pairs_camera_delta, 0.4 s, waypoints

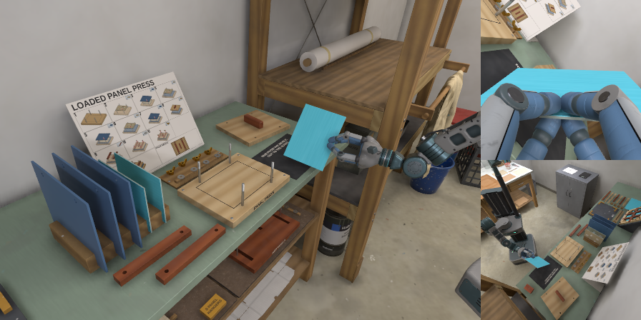R 319 -56 1145, -87 -28 40, 49 -58 65, 4, tips 0 -12 156, 12 0 157, 0 11 157, -11 0 156. Base. Camera 666, 2 -84 -54

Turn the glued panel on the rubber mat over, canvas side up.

position x=+0 y=-13 z=-9 rotation rx=+25.3 ry=+9.6 rz=-11.5 grip=-4 thumb thumb_x=+0 thumb_y=+21 thumb_z=-13 index index_x=-35 index_y=+0 index_z=-26 middle middle_x=+0 middle_y=-34 middle_z=-26 ring ring_x=+32 ring_y=+0 ring_z=-24 | base forward=+0 left=+0 turn_left=+0.0
